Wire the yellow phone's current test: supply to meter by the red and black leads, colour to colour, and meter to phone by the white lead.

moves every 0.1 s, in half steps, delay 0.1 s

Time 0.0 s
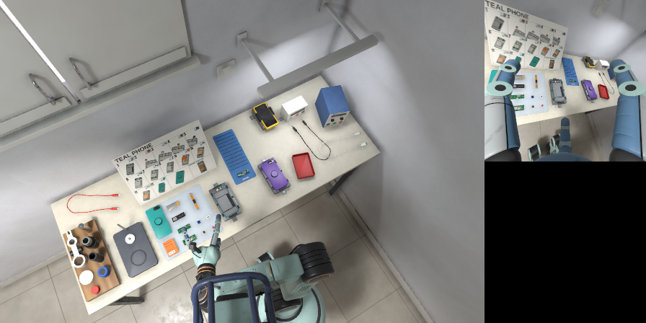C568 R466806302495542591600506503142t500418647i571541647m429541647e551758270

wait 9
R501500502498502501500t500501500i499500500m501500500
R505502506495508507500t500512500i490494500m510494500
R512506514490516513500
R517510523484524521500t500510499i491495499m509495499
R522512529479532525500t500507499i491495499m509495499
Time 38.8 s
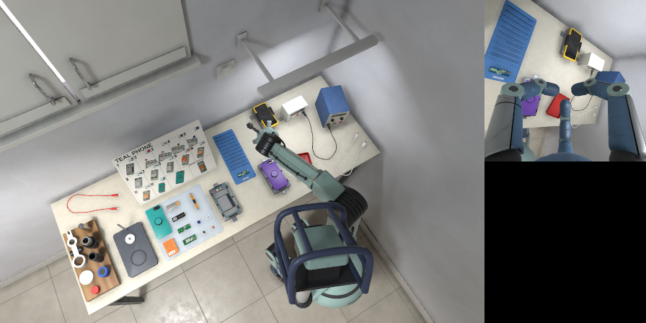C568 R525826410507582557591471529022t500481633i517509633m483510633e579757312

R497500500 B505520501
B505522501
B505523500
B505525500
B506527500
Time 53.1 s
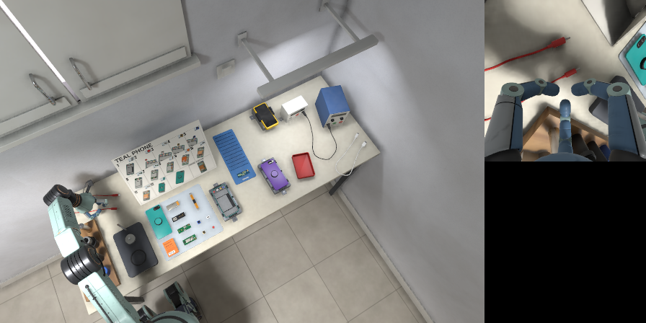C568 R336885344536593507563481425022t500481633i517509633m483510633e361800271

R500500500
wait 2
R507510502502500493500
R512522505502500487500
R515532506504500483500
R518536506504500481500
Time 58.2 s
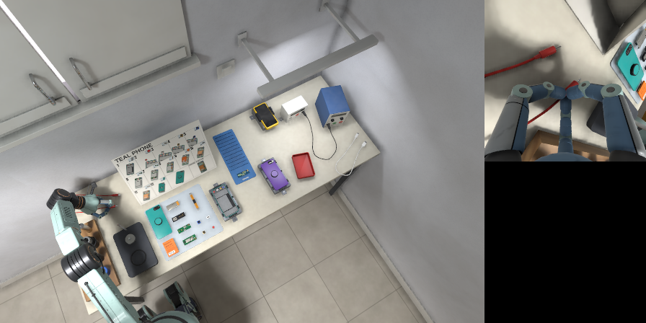C568 R342893346552585511559473424004t500492633i509505630m490507632e357807274

R492430496502486496500
R489416496500484494500
R489408496500482494500
R489406496502480496500
R492404496500476497500
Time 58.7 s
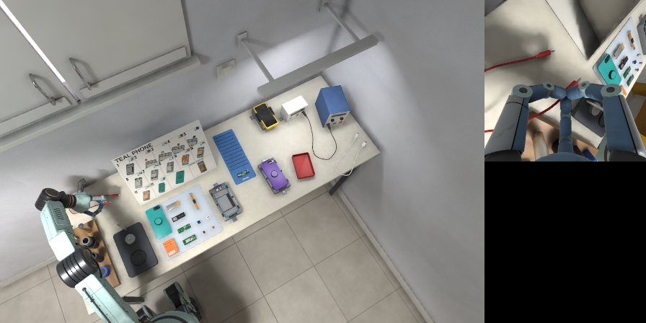C568 R339874346553583518567472432004t500492633i509505630m490507632e358798268

R493404498500474497500
R494404500502472499500
R494402500502468499500
R499404498503466497500
R500406500503466497500
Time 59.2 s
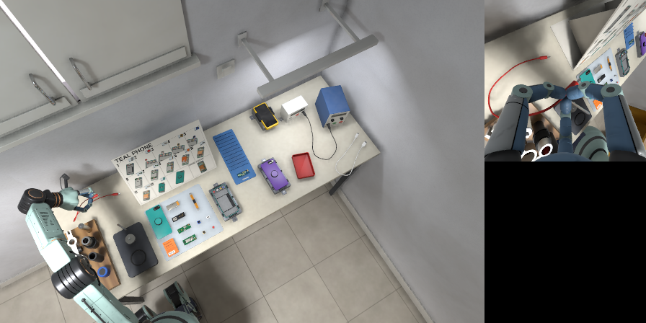C568 R337848346548582532582471451004t500492633i509505630m490507632e363785259

R501404502505464496500
R501404502506462498500
R502404499507462496500
R502404499507462496500
R502404499509464495500
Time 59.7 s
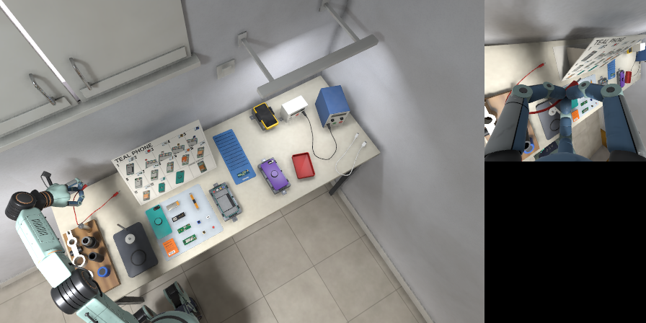C568 R337822347536579550593470480004t500492633i509505630m490507632e372773249

R503404497510464497500
R505406493510464497500
R506406492512464495500
R506406492513464497500
R509404489514466498500
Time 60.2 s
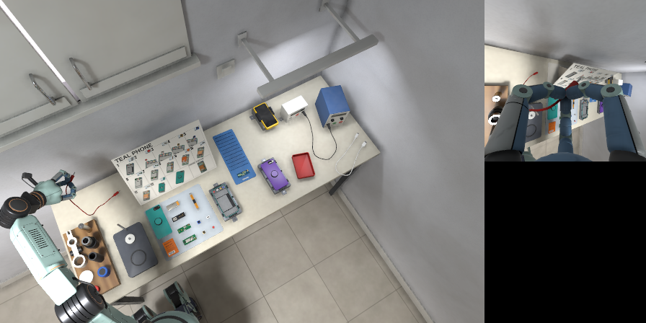C568 R337796346518573566594467510004t500492633i509505630m490507632e381764238

R511406485516468497500
R512408480513472497500
R515408477512476498500
R516410473512478498500
R518412469509480498500
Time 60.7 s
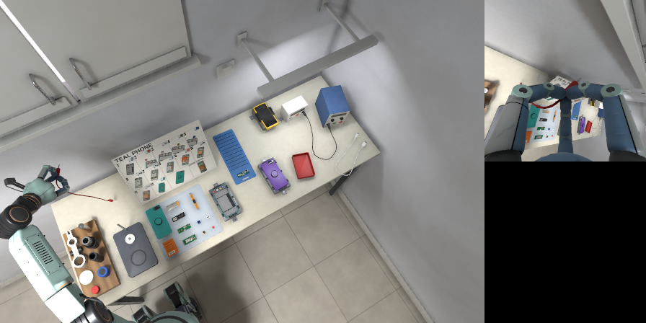C568 R339770342499564577587463532004t500492633i509505630m490507632e391759228

R520412465507482499500
R521418466506486500500
R520428468506488500500
R516442473504490499500
R512458480503492500500
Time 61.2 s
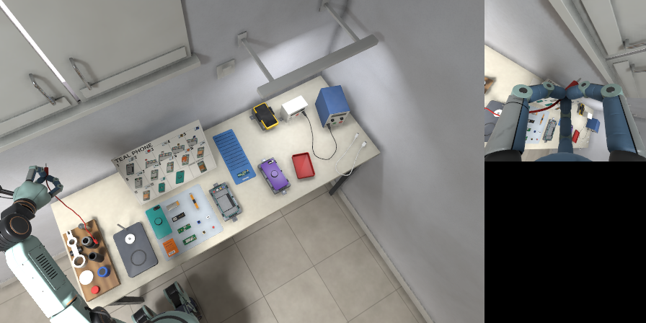C568 R344747334487558580581460542004t500492633i509505630m490507632e395757223

R505478490
hold
hold
hold
hold
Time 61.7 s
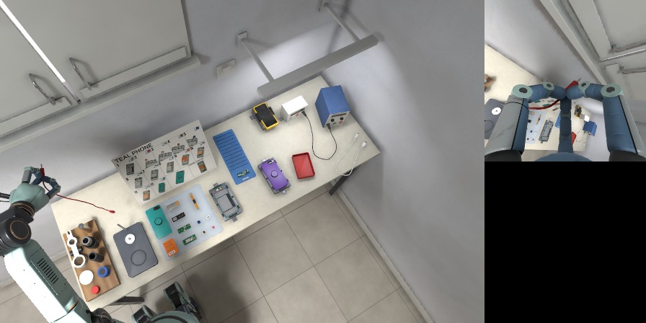C568 R345741331484557580580459545004t500492633i509505630m490507632e396757222

hold
hold
hold
hold
hold
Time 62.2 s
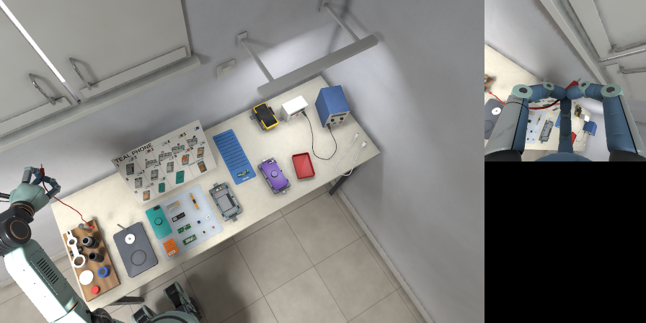C568 R345742331484557580580459545004t500492633i509505630m490507632e396757222

hold
hold
hold
hold
hold
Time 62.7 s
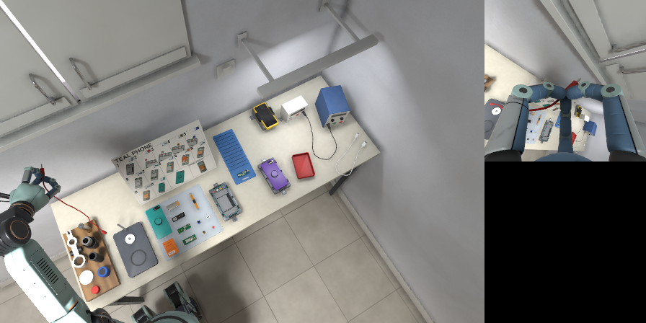C568 R345742331484557580580459545004t500492633i509505630m490507632e396757222

hold
hold
hold
hold
hold
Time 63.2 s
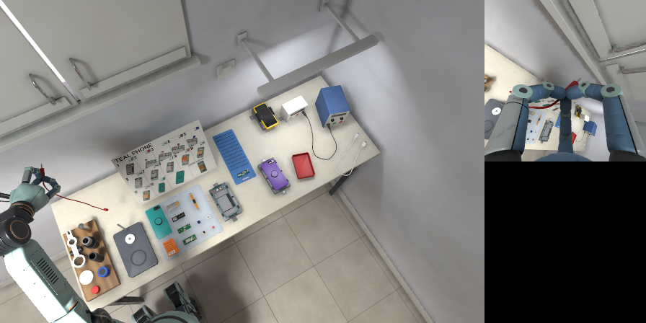C568 R345742331484557580580459545004t500492633i509505630m490507632e396757222

hold
hold
hold
hold
hold
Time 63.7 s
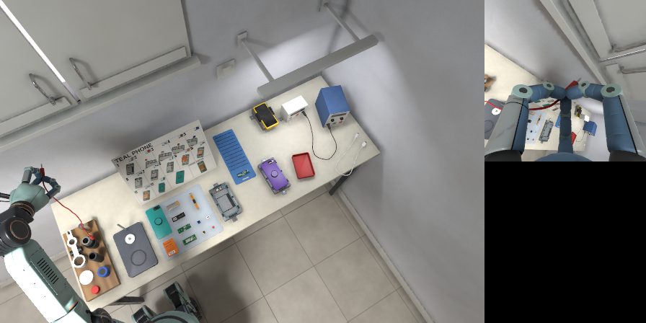C568 R345742331484557580580459545004t500492633i509505630m490507632e396757222

hold
hold
hold
hold
hold
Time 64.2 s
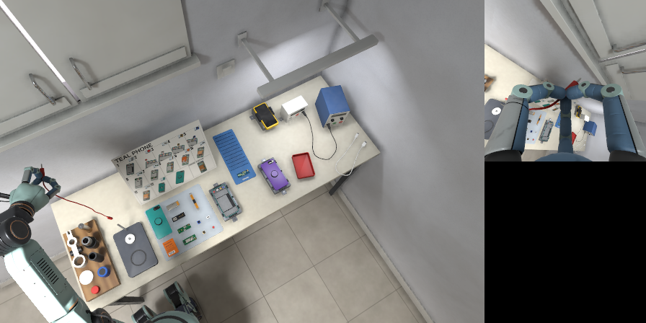C568 R345742331484557580580459545004t500492633i509505630m490507632e396757222

hold
hold
hold
hold
hold
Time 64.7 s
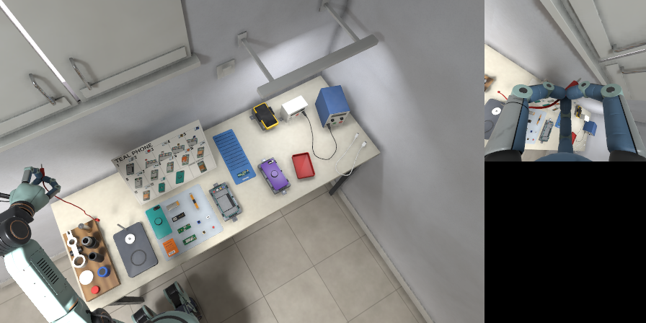C568 R345742331484557580580459545004t500492633i509505630m490507632e396757222

hold
hold
hold
hold
hold
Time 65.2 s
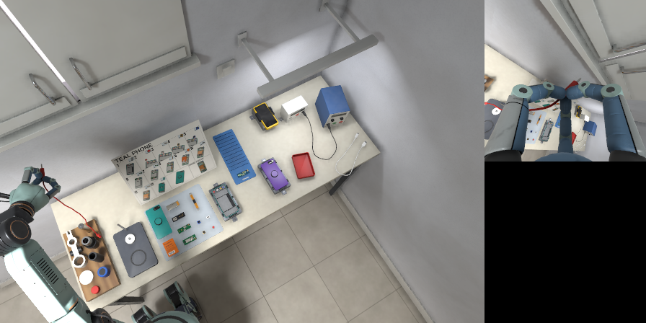C568 R345742331484557580580459545004t500492633i509505630m490507632e396757222

hold
hold
hold
hold
hold
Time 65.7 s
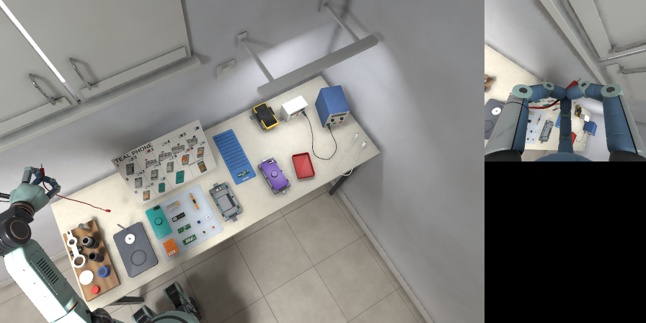C568 R345742331484557580580459545004t500492633i509505630m490507632e396757222

hold
hold
hold
hold
hold
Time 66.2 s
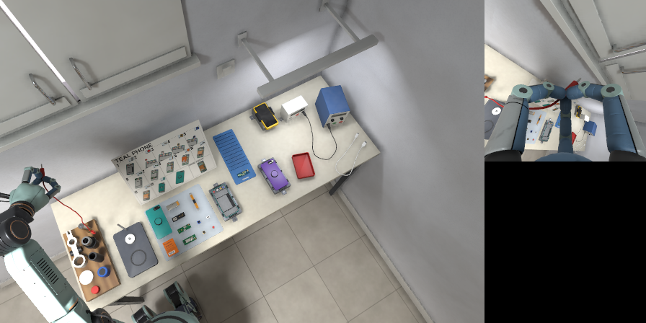C568 R345742331484557580580459545004t500492633i509505630m490507632e396757222

hold
hold
hold
B500499500
B499497500
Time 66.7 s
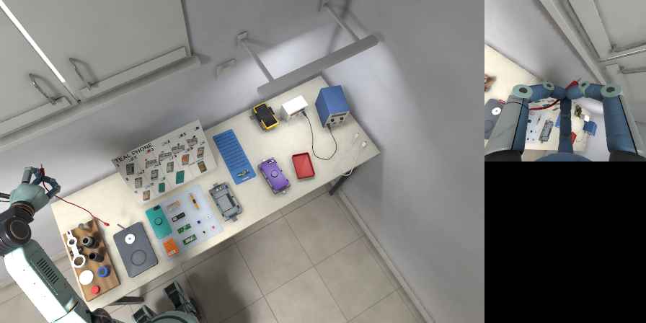C568 R345742331484557580580459545004t500492633i509505630m490507632e396757222

B499494500
B499492500
B498490500
B498488500
B497486500
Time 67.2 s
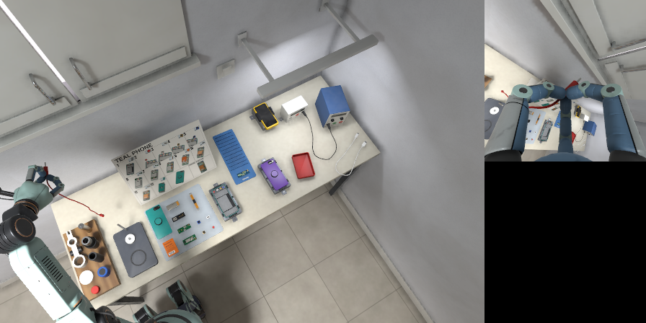C568 R348742333484557580580459545004t500492633i509505630m490507632e399757224

B497484500
B497482500
B496481500
B496479500
B496476500
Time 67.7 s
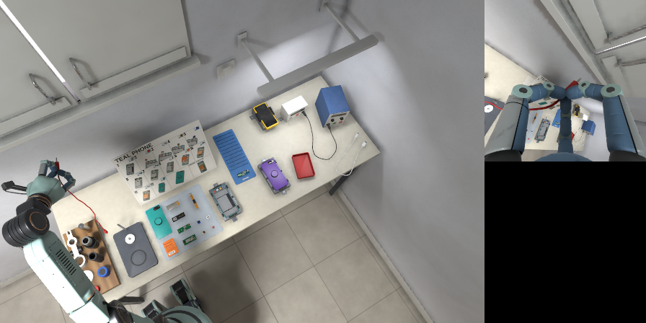C568 R356742337484557580580459545004t500492633i509505630m490507632e407757228

B495474500
B495473500
B495472500
B494470500
B494468500
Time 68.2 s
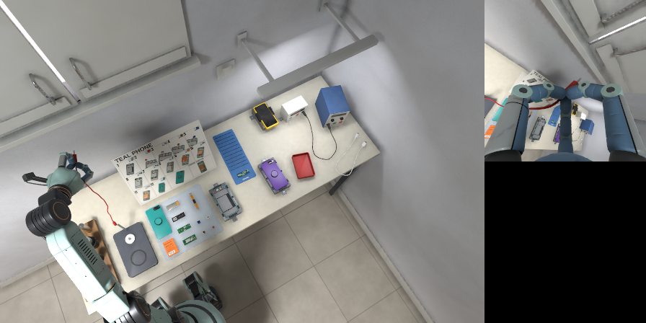C568 R369741343484557580580459545004t500492633i509505630m490507632e419757235

B494467500
B493466500
B493465500
B493464500
B493462500
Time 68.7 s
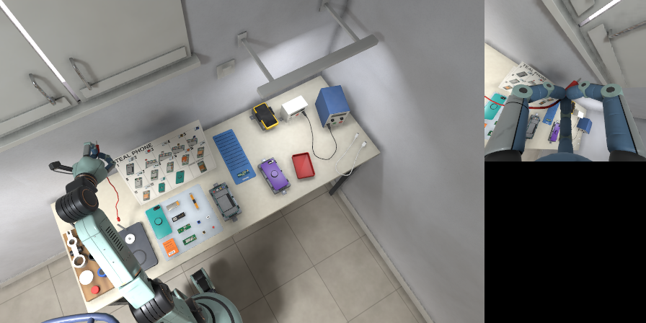C568 R385742352484557580580459545004t500492633i509505630m490507632e436757243

B493462500
B493461500
B493461500
B492460500
B492460500
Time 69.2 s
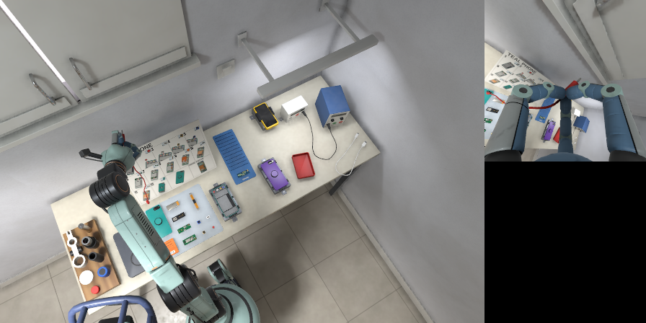C568 R404742362484557580580459545004t500492633i509505630m490507632e454757253

B492459499
B493459499
B493459500
B492459500
B492460500
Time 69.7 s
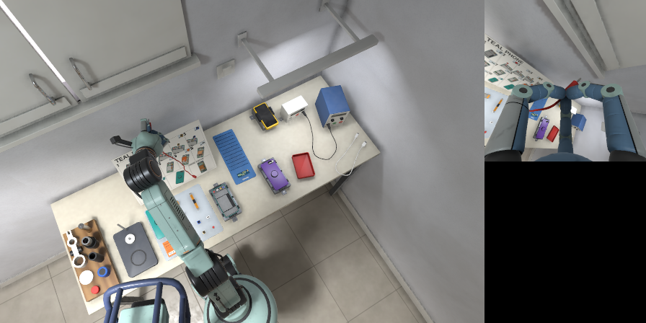C568 R424742372484557580580459545004t500492633i509505630m490507632e474757263

B492460500
B493460500
B493461500
B493462500
B493462500
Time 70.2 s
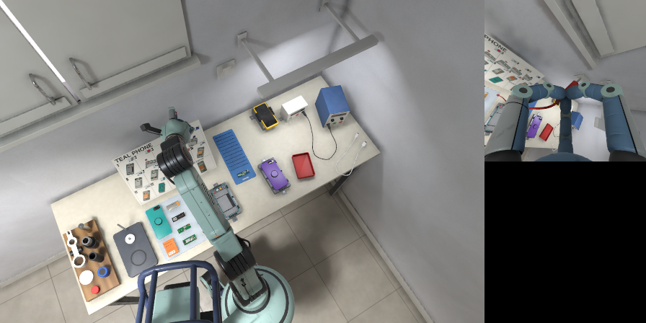C568 R444742383484557580580459545004t500492633i509505630m490507632e494757273

B493463500
B493464500
B493465500
B494466500
B494467500
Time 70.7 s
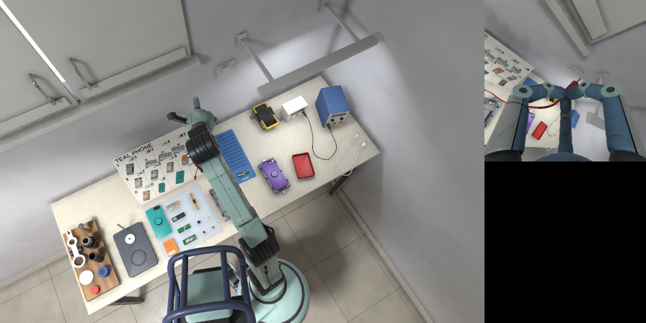C568 R462742392484557580580459545004t500492633i509505630m490507632e512757283

B494469500
B494471500
B495473500
B495473500
B496475500
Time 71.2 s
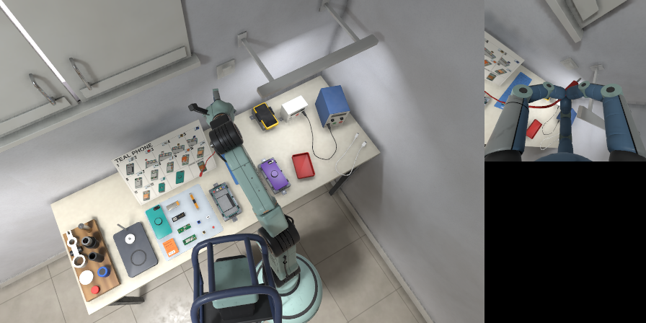C568 R477741399484557580580459545004t500492633i509505630m490507632e527757290

B496477500
B496479500
B496481500
B497483500
B497485500
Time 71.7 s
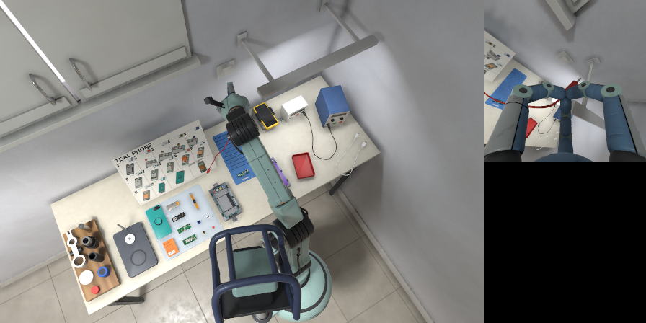C568 R488742405484557580580459545004t500492633i509505630m490507632e538757296

B498487500
B498489500
B498491500
B498493500
B499496500
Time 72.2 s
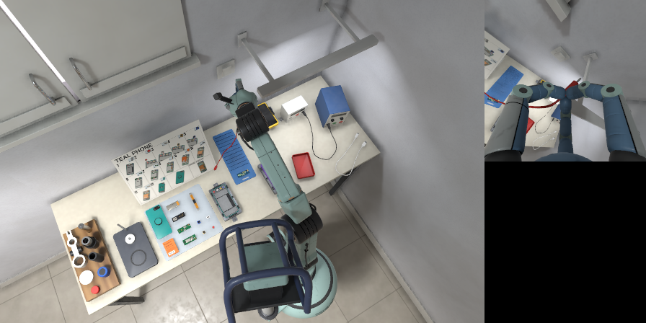C568 R494742409484557580580459545004t500492633i509505630m490507632e544757299

B500498500
hold
hold
hold
hold
